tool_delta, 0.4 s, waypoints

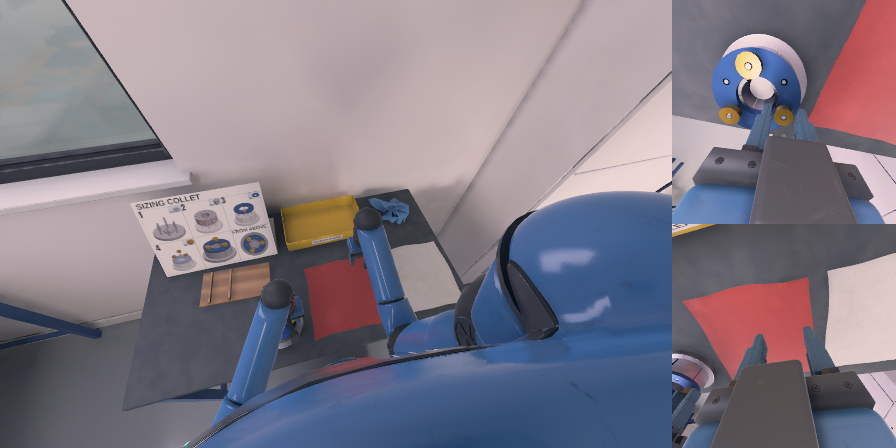R 86 759 396, -1 100 0, 97 1 24, 54. L -144 793 199, -2 100 0, 96 2 28, 34. Base. Camera 876, 0 81 58, 100 0 0

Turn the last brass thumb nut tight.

R500500500 L500500500500500500489 B500500500
